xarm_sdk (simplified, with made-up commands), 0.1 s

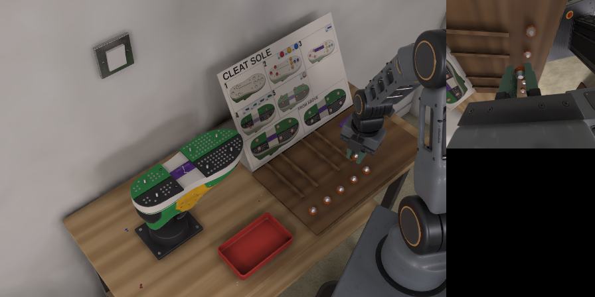R 281 -249 104, 0 1 -100, -100 10 0, 18. Camera 141 633 1118, 34 -54 -77, -85 -52 -1
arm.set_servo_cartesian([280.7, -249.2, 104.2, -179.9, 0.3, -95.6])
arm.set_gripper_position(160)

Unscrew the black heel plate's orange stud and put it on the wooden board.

arm.set_servo_cartesian([252.4, -299.4, 76.1, -180.0, -0.4, -101.9])
arm.set_gripper_position(0)
